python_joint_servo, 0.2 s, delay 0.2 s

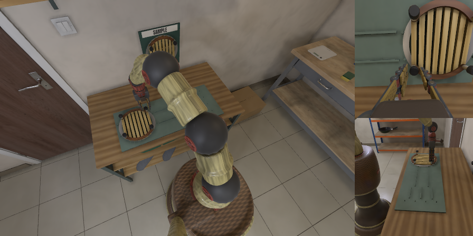R joints -11 34 31 73 0 41 -168, 680 126 78, 1 0 -100, 2 100 0, 36. Torso joints 243. Camera 41 165 938, 46 -21 -86, -41 -91 0
arm.servo_j([-0.190, 0.585, 0.548, 1.272, 0.004, 0.720, -2.931])
arm.gripper.move(0.036)
torso.move(0.243)

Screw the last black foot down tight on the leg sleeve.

arm.servo_j([-0.191, 0.585, 0.548, 1.272, 0.003, 0.721, -2.931])
arm.gripper.move(0.021)
